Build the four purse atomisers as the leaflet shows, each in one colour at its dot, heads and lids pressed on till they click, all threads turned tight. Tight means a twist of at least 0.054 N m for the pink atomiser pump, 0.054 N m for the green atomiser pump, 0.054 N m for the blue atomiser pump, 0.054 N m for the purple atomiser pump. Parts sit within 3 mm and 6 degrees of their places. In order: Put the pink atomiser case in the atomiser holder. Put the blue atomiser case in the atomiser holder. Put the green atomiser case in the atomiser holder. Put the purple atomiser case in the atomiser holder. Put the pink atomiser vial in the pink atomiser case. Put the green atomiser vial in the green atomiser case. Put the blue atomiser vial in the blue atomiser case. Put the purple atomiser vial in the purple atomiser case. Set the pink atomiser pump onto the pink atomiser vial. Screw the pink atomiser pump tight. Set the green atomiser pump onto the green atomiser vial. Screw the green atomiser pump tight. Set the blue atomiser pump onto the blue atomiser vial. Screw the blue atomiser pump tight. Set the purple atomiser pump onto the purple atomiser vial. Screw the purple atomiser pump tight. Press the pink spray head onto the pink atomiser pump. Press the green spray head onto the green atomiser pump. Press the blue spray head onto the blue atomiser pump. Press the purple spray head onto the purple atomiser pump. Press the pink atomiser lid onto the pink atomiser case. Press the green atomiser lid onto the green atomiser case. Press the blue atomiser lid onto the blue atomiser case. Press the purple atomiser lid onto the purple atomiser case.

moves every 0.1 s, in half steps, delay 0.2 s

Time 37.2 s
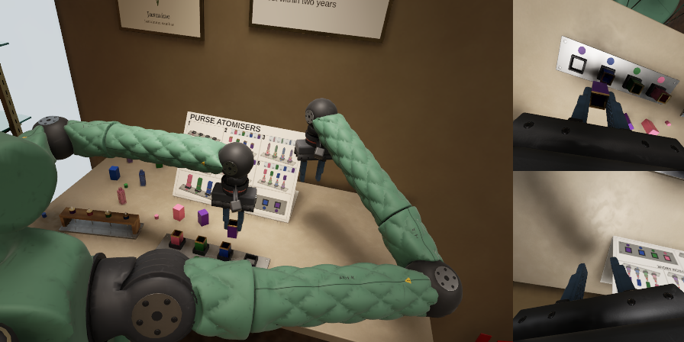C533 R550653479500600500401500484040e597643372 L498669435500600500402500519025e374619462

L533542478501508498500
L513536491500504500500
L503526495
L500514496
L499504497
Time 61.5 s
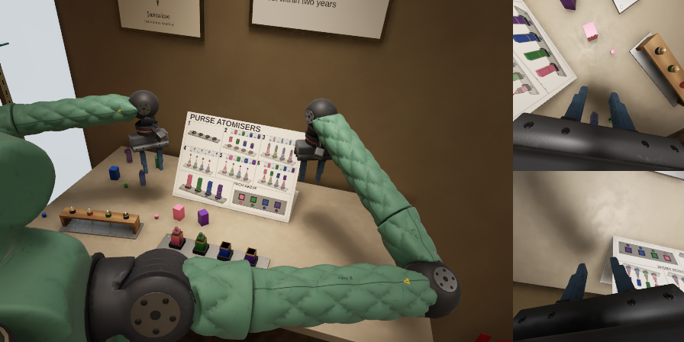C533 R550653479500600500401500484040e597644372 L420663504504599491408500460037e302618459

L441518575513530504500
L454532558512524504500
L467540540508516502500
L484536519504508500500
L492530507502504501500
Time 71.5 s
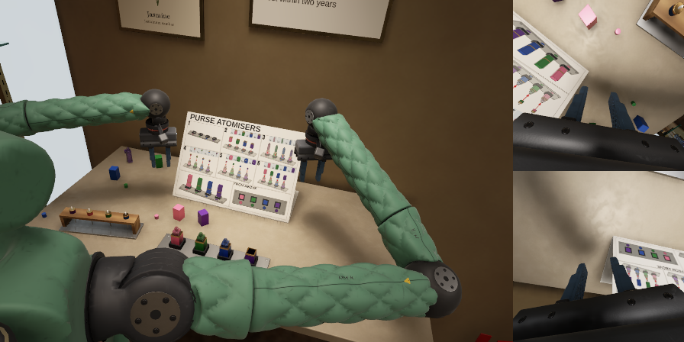C533 R550653479500600500401500484040e597644371 L426663509500600499402500479037e309616461

L428496583502484501500
L431496582501484498500
L429496581501484498500
L426498582502484501500
L430498579502484501500
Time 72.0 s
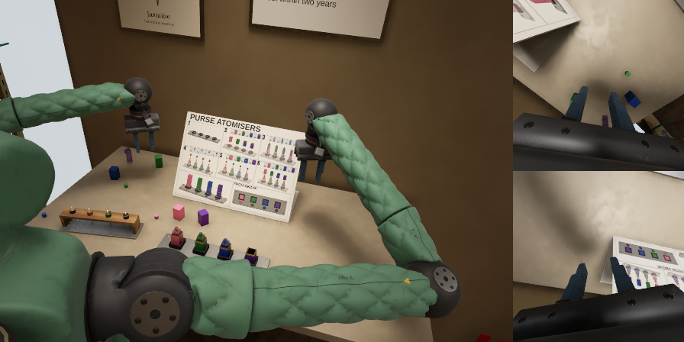C533 R550653479500600500401500484040e597644371 L406663532501600499407500464037e303617459

L432498578502486501500
L437508574502486501500
L442520567502486501500
L456532549502490501500
L468538533502494501500
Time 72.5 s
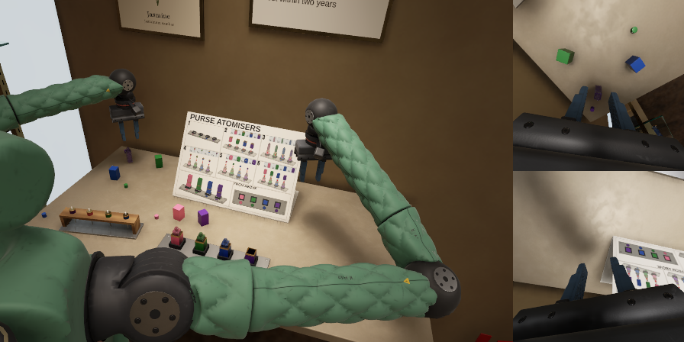C533 R550653479500600500401500484040e597644371 L388666554500600499413500451037e303619459

L484536514
L494526504501498498500
L496514498
L496504498
L499500497
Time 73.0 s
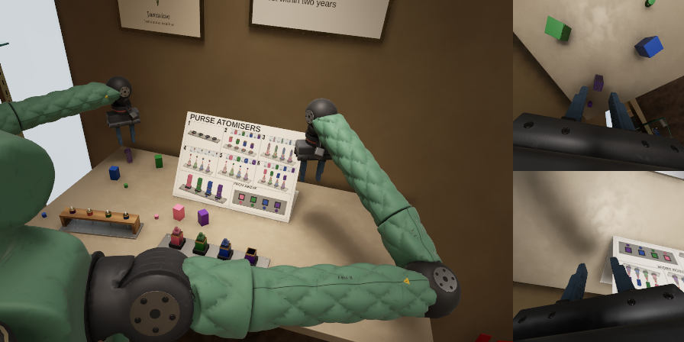C533 R550653479500600500401500484040e597644371 L384674559500600500415500448037e304623460

hold
hold
hold
L498510499
L498524499
L498532499
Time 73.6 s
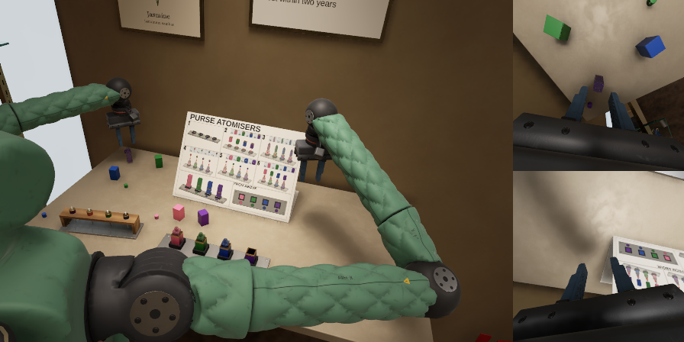C533 R550653479500600500401500484040e597644371 L384676559500600500415500448037e304624460

L498528499
L499520497
L497512496
L497506496
hold
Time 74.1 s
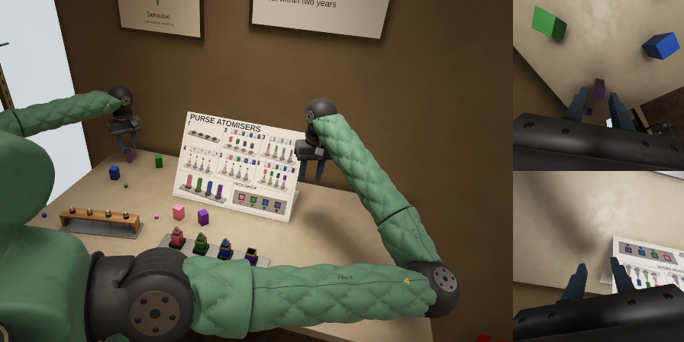C533 R550653479500600500401500484040e597644371 L384683559500600500415500448037e304628460

hold
hold
L499498497500500500472
hold
hold
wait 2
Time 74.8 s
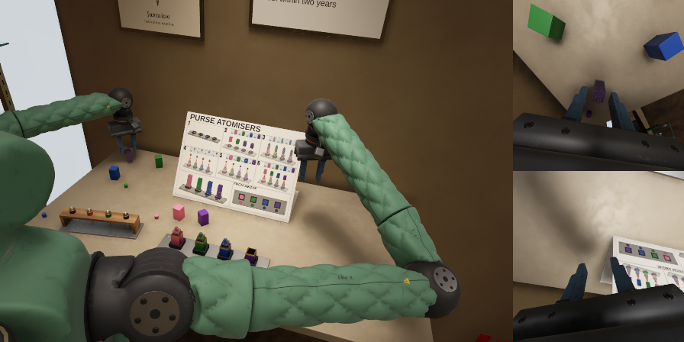C533 R550653479500600500401500484040e597644371 L384684559500600500415500448019e304628460

hold
L497484496
L499464497
L507440490
L519420476502504501500e520458505
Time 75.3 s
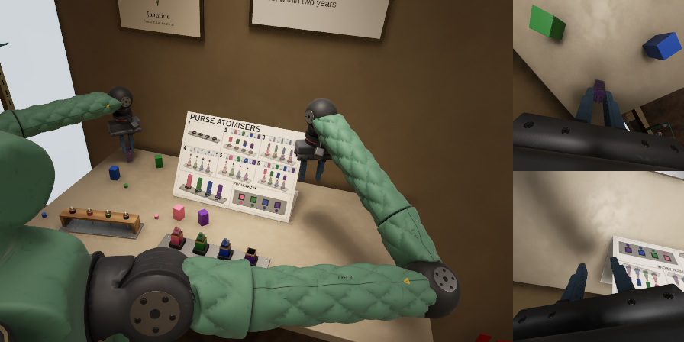C533 R550653479500600500401500484040e597644371 L384681559500600500415500448018e304626460

L535420457502508501500
L552440439500510500500
L567464428498512499500
L571482424498514499500
L570494421498514499500
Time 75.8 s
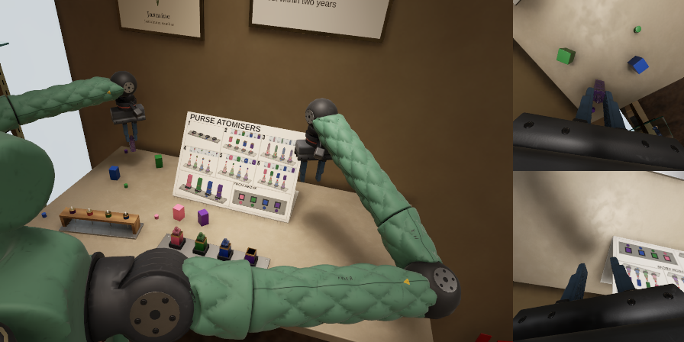C533 R550653479500600500401500484040e597644371 L398664545500600501410500456018e303617459

L572498417500514500500
L571498419500514500500
L571496419498514499500
L574496418498514499500
L574498418500516500500
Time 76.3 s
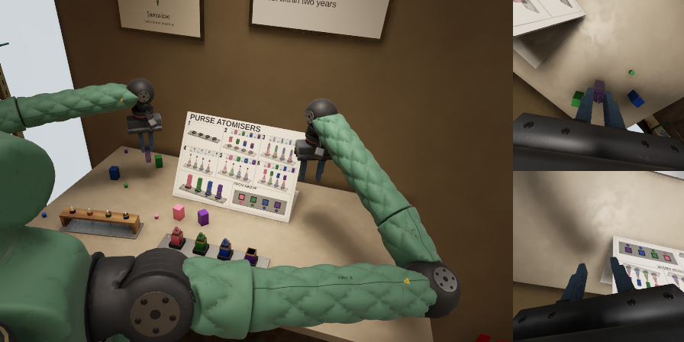C533 R550653479500600500401500484040e597644371 L416664525500600500406500467018e307616460

L573496420500514500500
L571496419498514499500
L571496419498514499500
L570498421500514500500
L570498421500514500500
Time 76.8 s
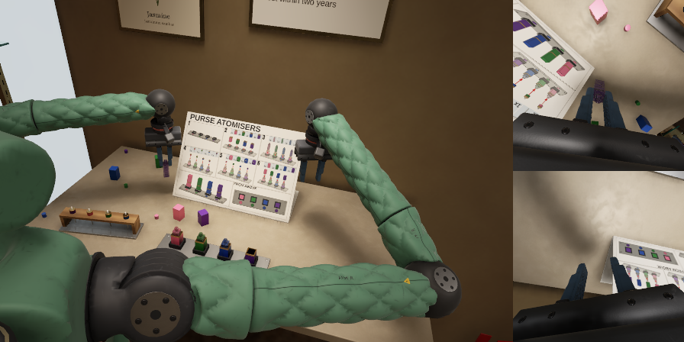C533 R550653479500600500401500484040e597644372 L439664501500600500402500482018e317616462

L571496419498514499500
L573496420498514499500
L573498420500514500500
L571496419501514498500
L572496417501514498500
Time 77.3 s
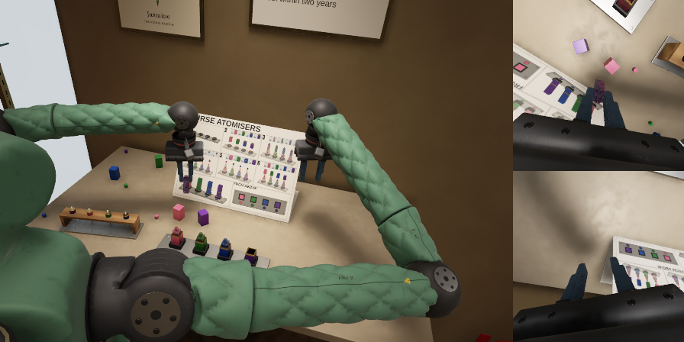C533 R550653479500600500401500484040e597644372 L459664480499600500400499495018e332615465

L570496421500514500500
L573496420500514500500
L574498418498514499500
L571498419498514499500
L571496419501516498500
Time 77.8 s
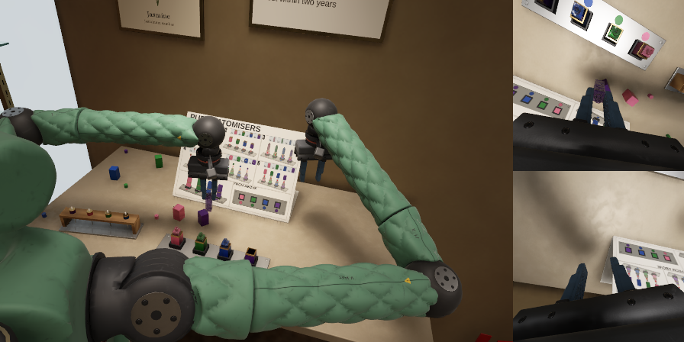C533 R550653479500600500401500484040e597643372 L478664461500600500400500507018e352615465

L569496423501514498500
L568498422500512500500
L566498425500514500500
L559500435500512500500
L547504445501510498500
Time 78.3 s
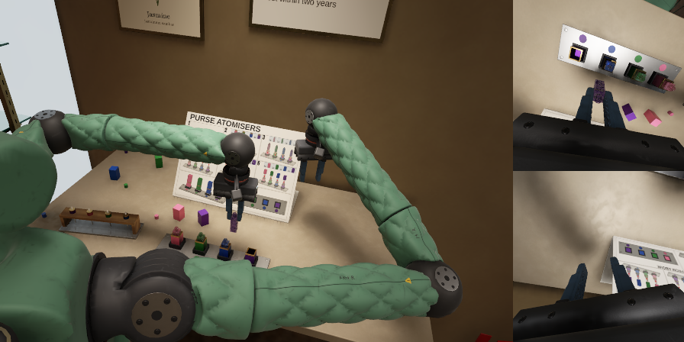C533 R550653479500600500401500484040e597643372 L497664440499600500402499521018e373614462

L534508459501508498500
L520510472
L510510485
L504504493
L499500497
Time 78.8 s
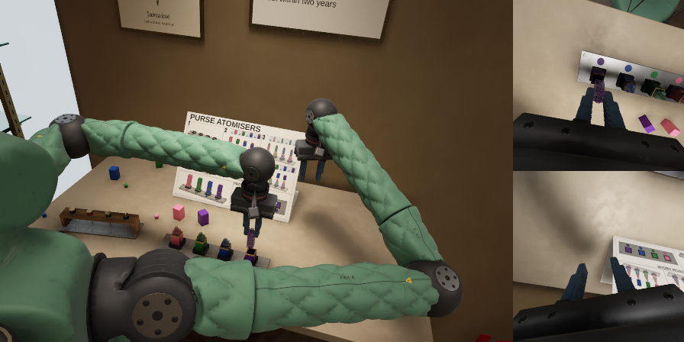C533 R550653479500600500401500484040e597643372 L506667430500600500403500526018e383615459

hold
hold
hold
L500504496
L498514495500502500500
L497524496
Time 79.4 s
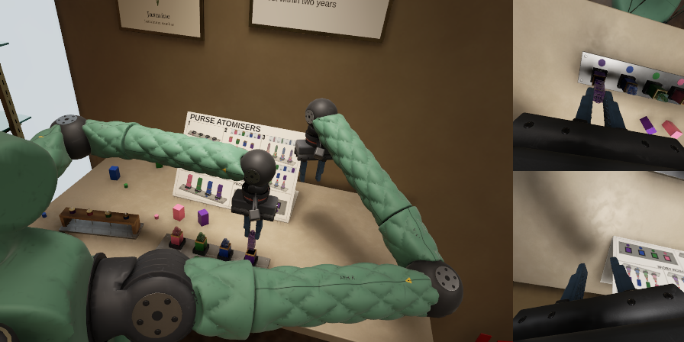C533 R550653479500600500401500484040e597643372 L507668430500600500403500526018e384615459

L499530497
L499530497
L497528496
L496526498
L496522498
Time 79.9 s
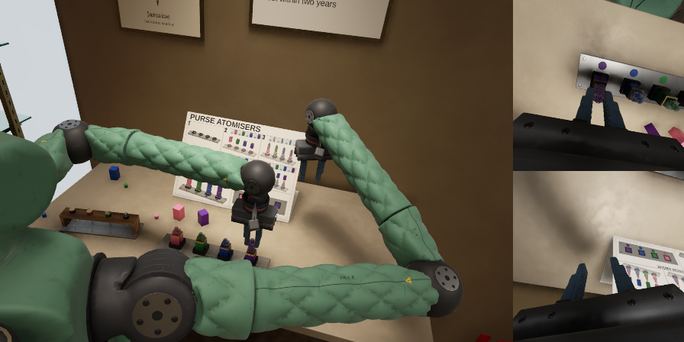C533 R550653479500600500401500484040e597643372 L507676430500600500404500527018e384619459

L499516497
L499508497
hold
hold
L499498497
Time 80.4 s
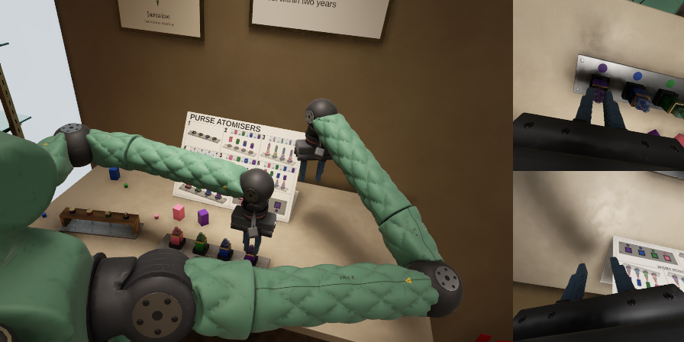C533 R550653479500600500401500484040e597643372 L507681430500600500404500527018e384621460

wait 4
L498500499
hold
hold
L498498499500500500518
hold
L497496496
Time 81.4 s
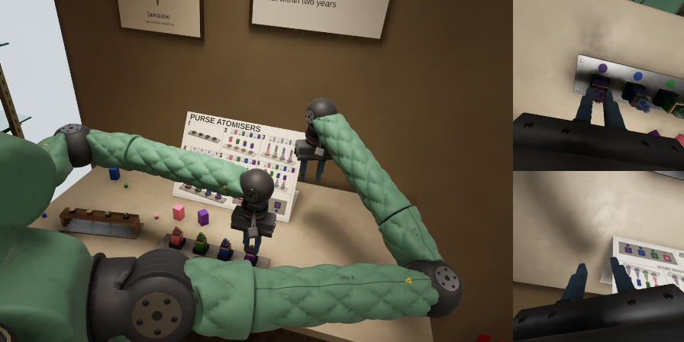C533 R550653479500600500401500484040e597643372 L507681430500600500404500527023e384622460

L497490496
L499476497
L496460498500498500500
L488436501500496500500
L473422505500492500500
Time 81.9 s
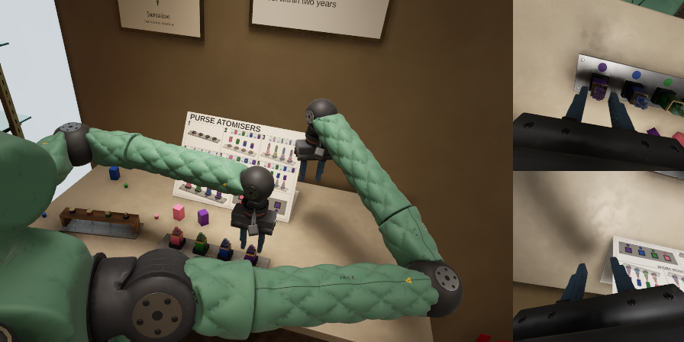C533 R550653479500600500401500484040e597643372 L506677430500600500403500526036e383619459

L446434511500480500500
L418458517500470500500
L404478524500464500500
L402492523500464500500
L402498523500464500500
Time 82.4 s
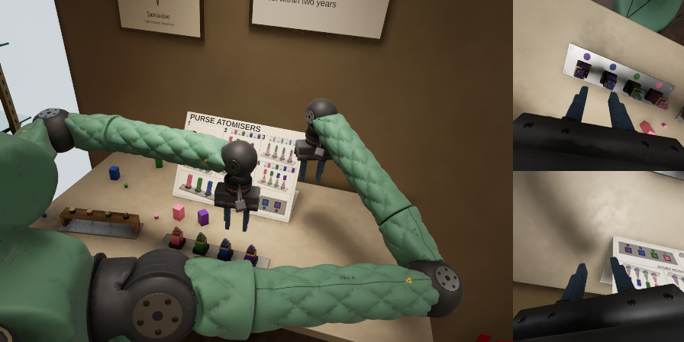C533 R549653479500600500401500484040e597643372 L490663434500600500400500505036e367612463

L402498523499464502500
L404498522499464502500
L406498523499464502500
L404498524500464500500
L404498522500466500500
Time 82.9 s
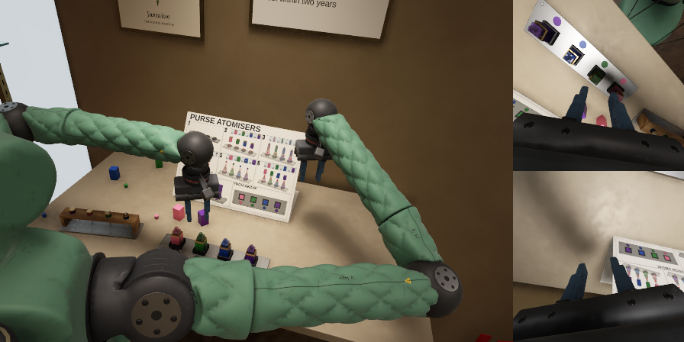C533 R550653479500600500401500484040e597643372 L463663441500600500404500471036e339611464

L404498522499464502500
L404496524499464502500
L404496524500464500500
L402496523500464500500
L404498522500466500500
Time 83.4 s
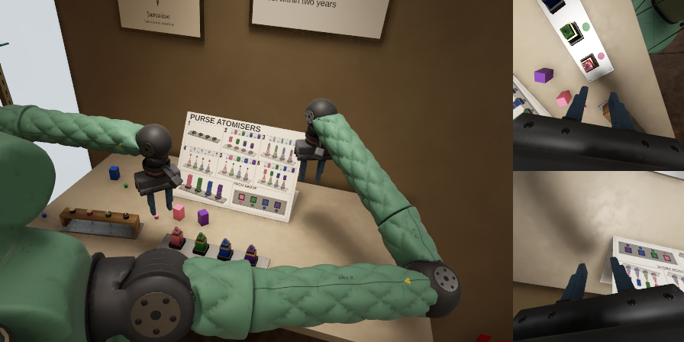C533 R550653479500600500401500484040e597644372 L434663449501600500422500437036e311611460

L404498522499464502500
L402498523499464502500
L402496523502464501500e412498461
L402498523502464501500e414498458
L406500523500466500500e421504457
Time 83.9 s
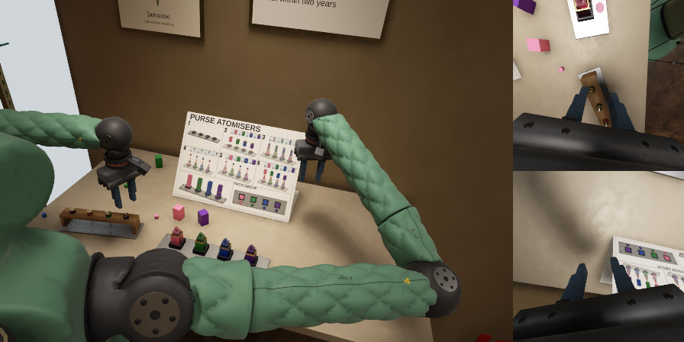C533 R550653479500600500401500484040e597644372 L410663455500600500445500417036e284611451

L409506522499466502500
L414512520499468502500
L435522515500476500500
L453532510500482500500
L473532505
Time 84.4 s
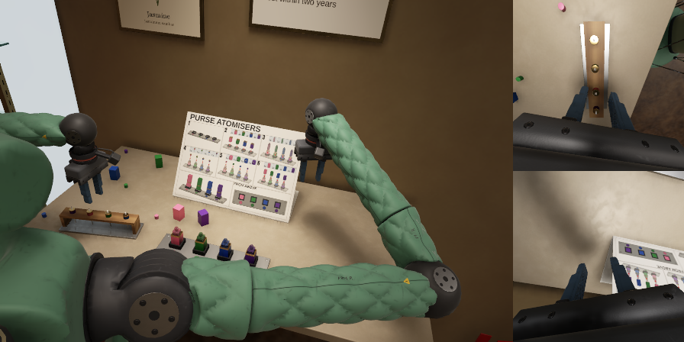C533 R549653479500600500401500484040e597644371 L386667461500600500473500404036e263614438

L487524503500496500500
L496514500
hold
L497500496
hold
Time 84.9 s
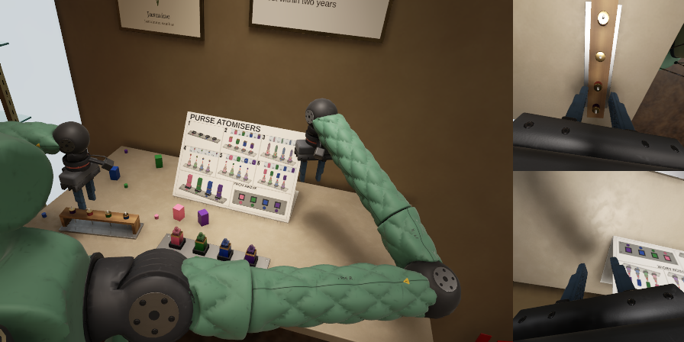C533 R550653479500600500401500484040e597644371 L384673462500600500476500403036e260618436

hold
hold
L499512497
L499526497
L498532499
L498530499502500501500
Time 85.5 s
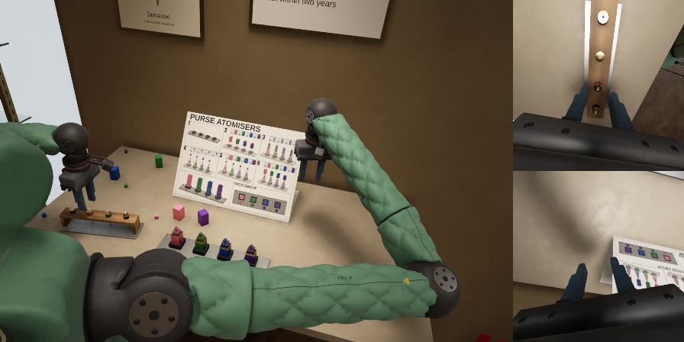C533 R550653479500600500401500484040e597644372 L384675462500600499476499403036e260620436

L499524497
L501514498e508506506
hold
hold
L497498496
